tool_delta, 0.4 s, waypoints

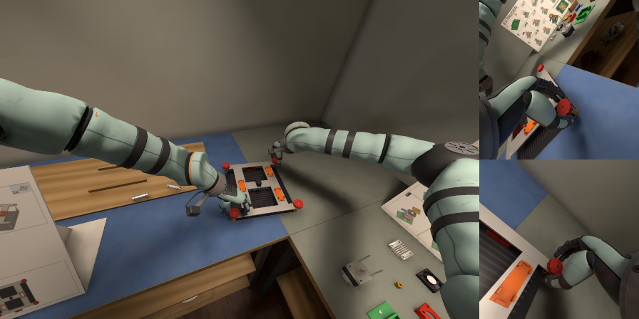R 169 437 494, 1 100 -1, -8 1 100, 37, tips 12 15 104, 20 64 105, 5 65 105. L 3 435 252, 0 100 0, -99 0 -11, 38, tips 13 -15 104, 20 -65 105, 5 -65 105. Base. Head -12 30. Camera 483, 3 66 75, 100 -4 0

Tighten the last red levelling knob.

R498501499499500407501t501499500i500500500m500500500 L500500500500499406501t500500500i500500500m500500500 B500500500
